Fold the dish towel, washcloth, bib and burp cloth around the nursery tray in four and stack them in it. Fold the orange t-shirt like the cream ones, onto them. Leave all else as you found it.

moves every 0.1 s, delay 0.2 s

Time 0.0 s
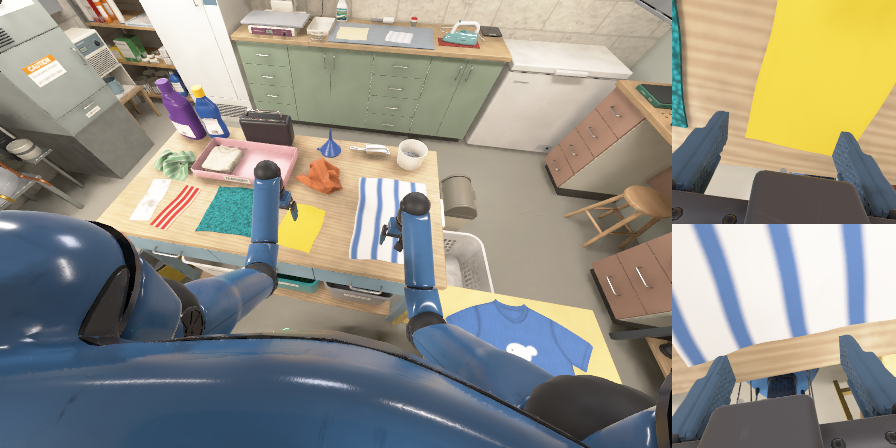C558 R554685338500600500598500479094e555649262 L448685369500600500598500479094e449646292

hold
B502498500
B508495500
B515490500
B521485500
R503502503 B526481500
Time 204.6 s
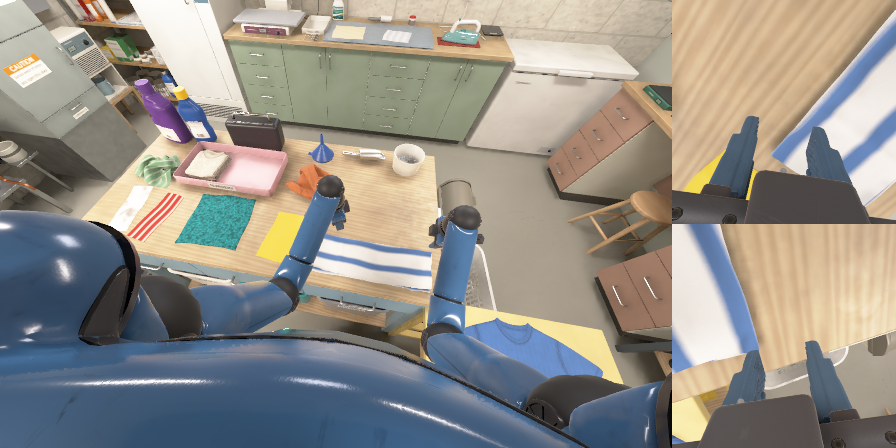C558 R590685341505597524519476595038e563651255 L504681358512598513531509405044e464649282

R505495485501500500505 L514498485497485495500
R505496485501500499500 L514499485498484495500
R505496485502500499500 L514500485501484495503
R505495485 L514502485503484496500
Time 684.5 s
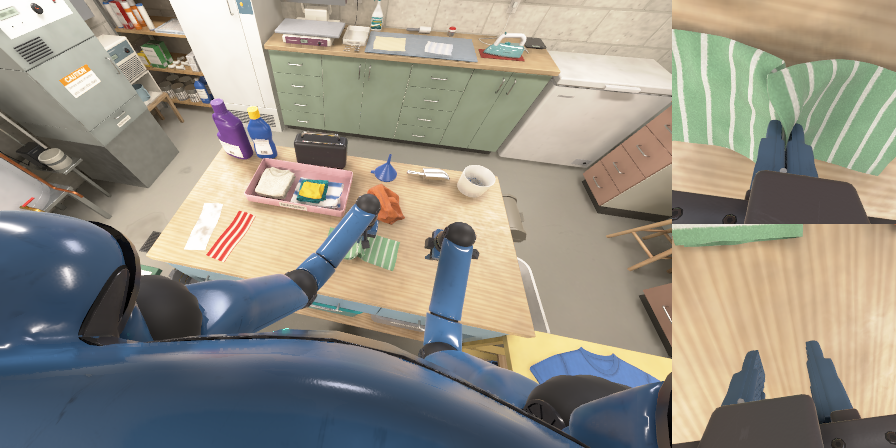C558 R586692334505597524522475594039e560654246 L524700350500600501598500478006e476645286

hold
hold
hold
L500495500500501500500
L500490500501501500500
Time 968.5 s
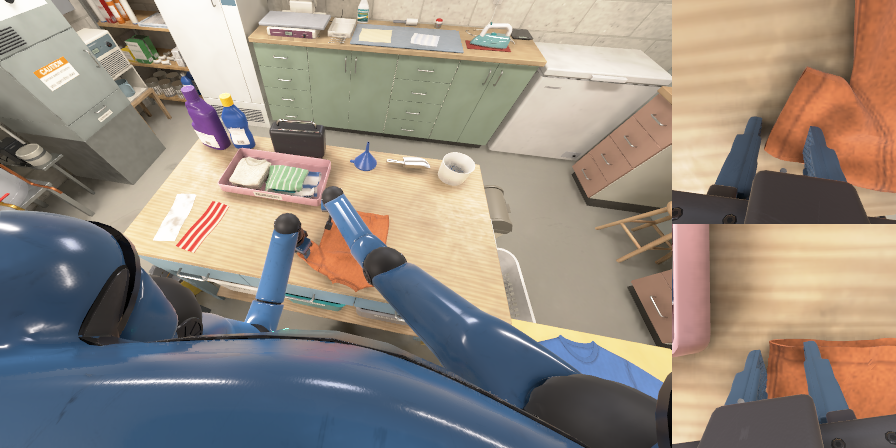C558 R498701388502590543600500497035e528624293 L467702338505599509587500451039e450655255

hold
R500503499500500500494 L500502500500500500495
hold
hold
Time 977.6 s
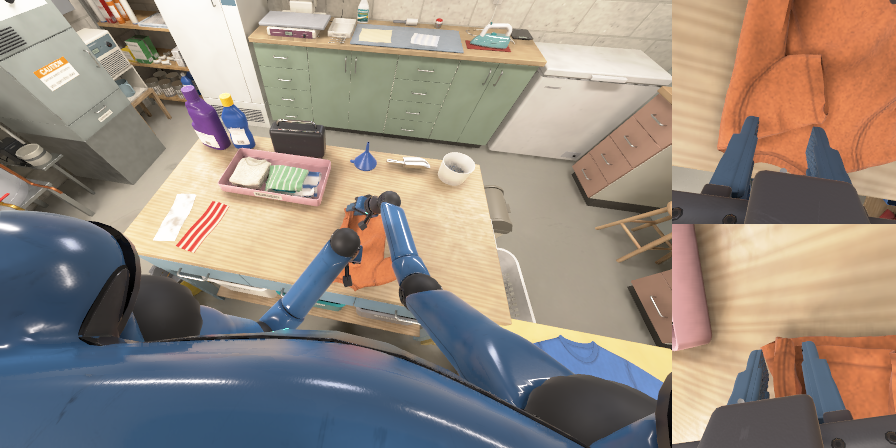C558 R516697384456581540585551490036e550639282 L506684324511597524598493483041e451655253

R503501499496501486500 L480495503503502493500
R503502499497501486500 L481496504502501496500
R504503499497502486504 L482497505501500498500
R504502500496502487500 L484497505
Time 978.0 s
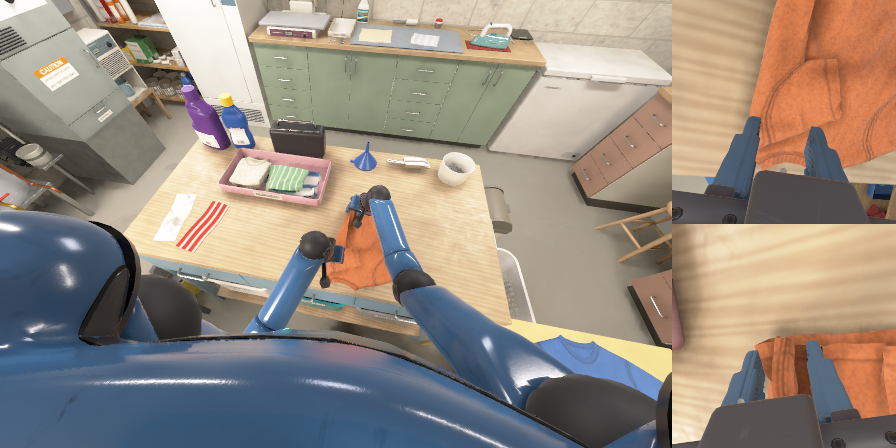C558 R518699384478591535595528486043e546636285 L496682325523593528596483479041e445655244

R504501499496501487500 L484498504501499499500
R505501498497501487500 L485498503
R507501497498501488503 L486498504500500499500
R509500498498502489500 L488498504500500499500
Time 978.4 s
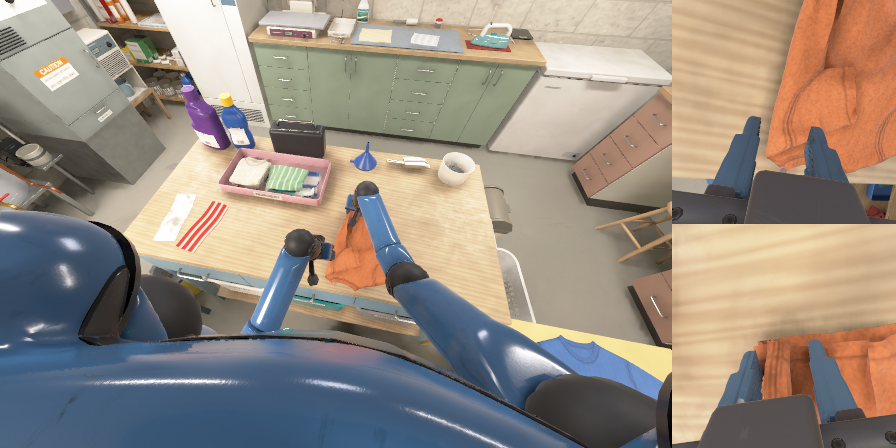C558 R519699383495595531598511483043e541633288 L490681326524593529596482480041e445654241

R510501498497502490500 L490499504501500499500
R512501497498502492500 L491500503
R513500496499502494500 L492500503
R508500497499502496500
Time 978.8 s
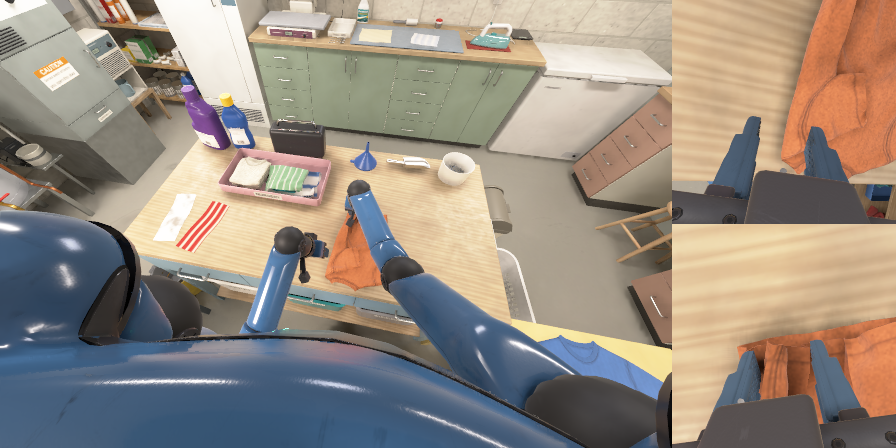C558 R525700382511595528598494480046e539631290 L485681328526592529596480479041e446654240

R503500499
hold
hold
hold
R499500500500500499500
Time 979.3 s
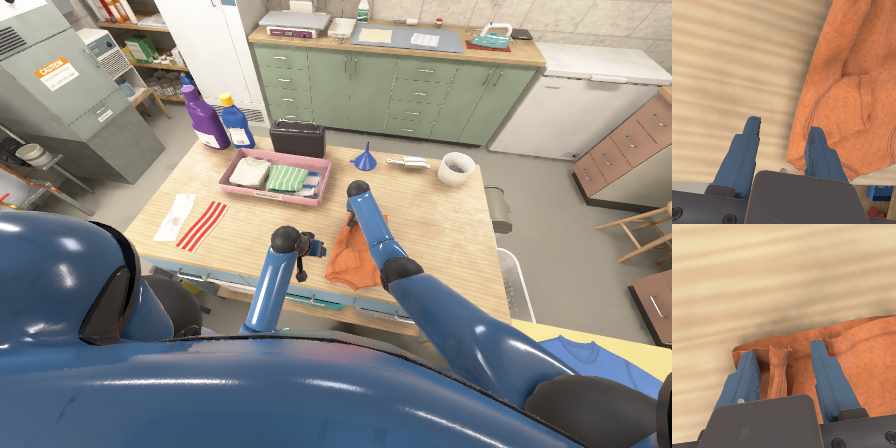C558 R526700382514595527597492479046e539631290 L484680329525592529596480479041e446654240

R499500500500499497500
R499501500499499496500
R498501500499500495503
R496500501500500496500
R495501501500500497500
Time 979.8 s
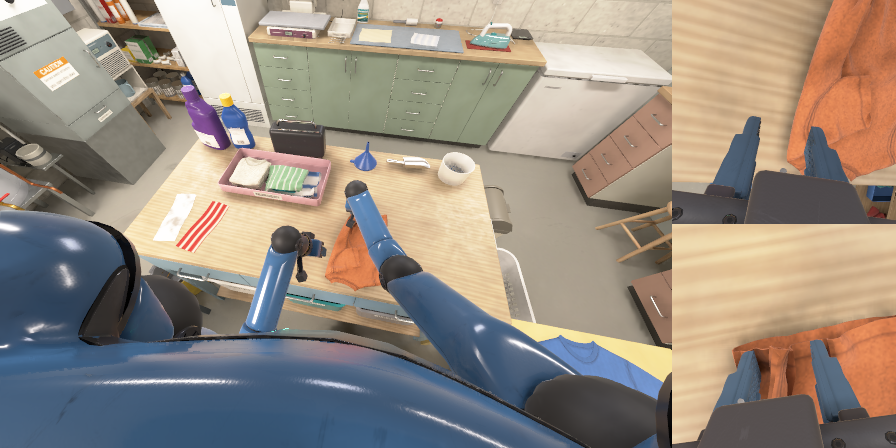C558 R526700382519595526597486480046e537629291 L484680329525592529596480479041e446654240

R494501501500500498500
R493501501501500498500
R493501501
R492501501501499499500
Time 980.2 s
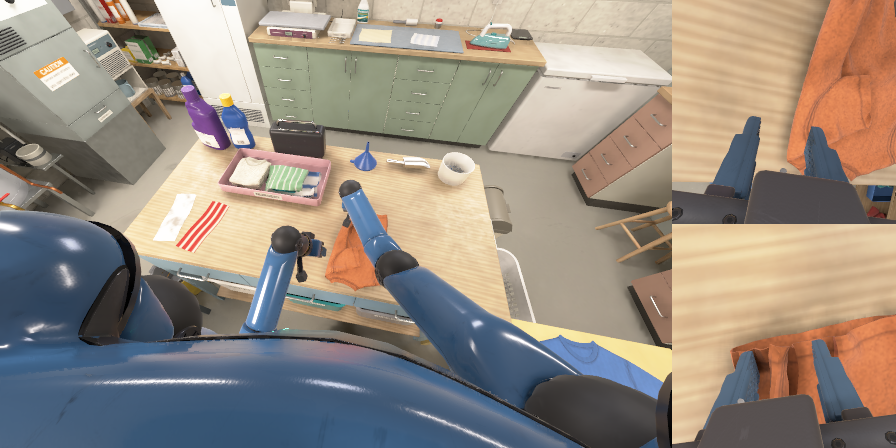C558 R523700383522594527596483480049e534627293 L484680329525592530596480479041e446654240

R492502502502499499503
R492502502501499499500
R492502501501498500500
R492502501
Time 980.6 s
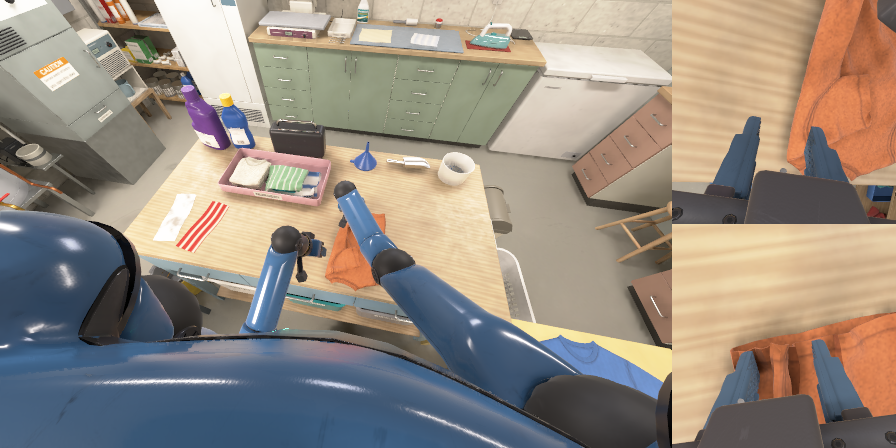C558 R520699383523593529596482480049e532625294 L484680329525592529596480479041e446654240

R493502501500499500500
R495502501500499499500
R497502500
hold
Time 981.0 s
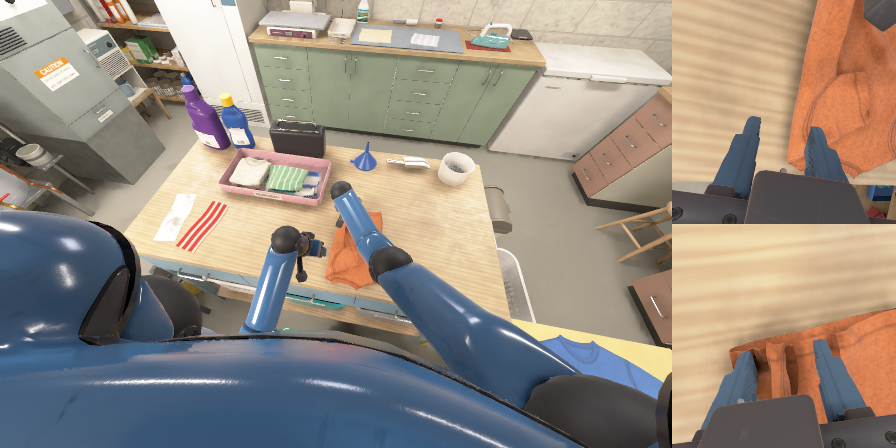C558 R517699384523592531597482482051e531624294 L484680329525592530596480479041e446654240

R500502500500500500500
hold
R500501499
R501497499
R501493499
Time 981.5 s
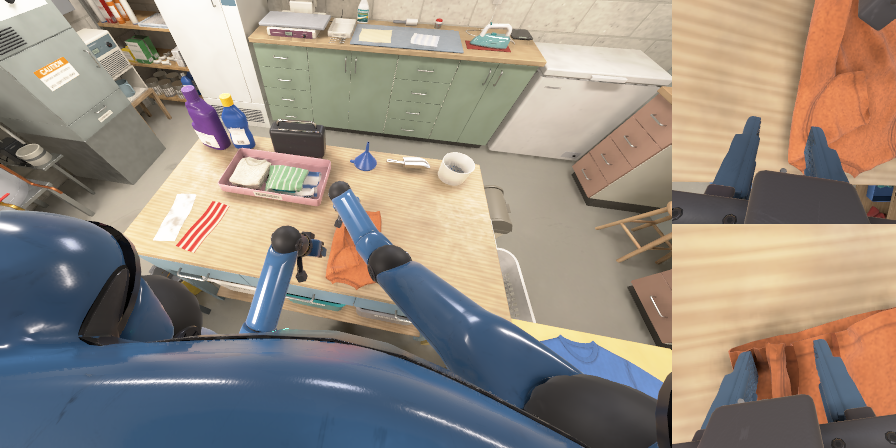C558 R516699384523592531597482482052e531624294 L484680329525592530596480479041e446654240

R501489500
R501487500 L500499500500500499497
R501487499 L500499503
R501488499500500501495 L500500507
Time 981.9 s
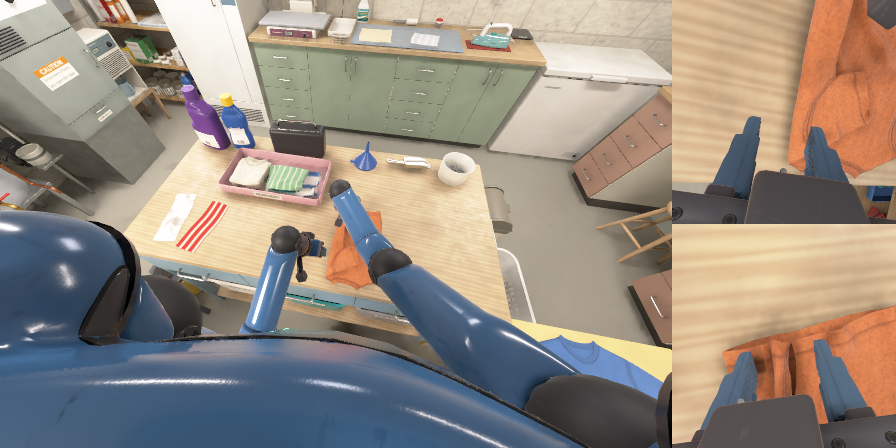C558 R517696384523592531597482482052e532626292 L484680329526592529596480479041e446654240

R502491500500500502500 L501500511
R504494500501500504487 L501500513500500499495
R508496500501501507500 L501500514
R513497499501501510479 L502500516500500499496
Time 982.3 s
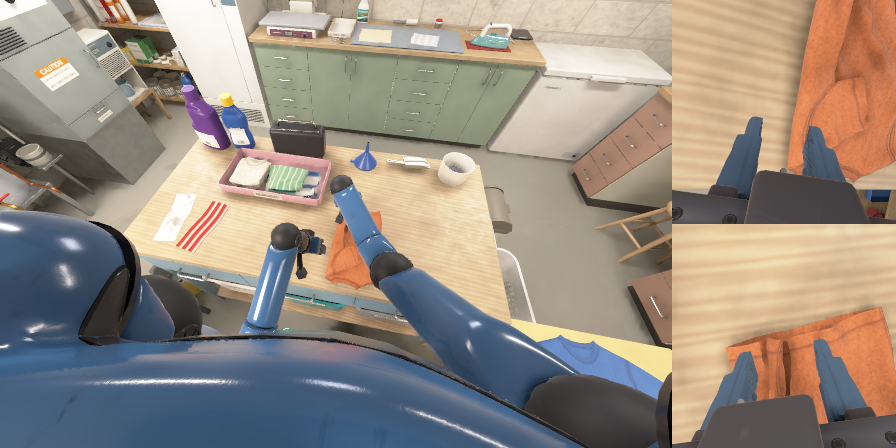C558 R518691384520593532597486482052e534629290 L484681333527592529596479480033e448655244

R518497498501501511500 L503500518
R521498498501501511493 L504500520500500499496
R522498499502501511500 L505501521
R522499498502501510493 L505501523500500499497
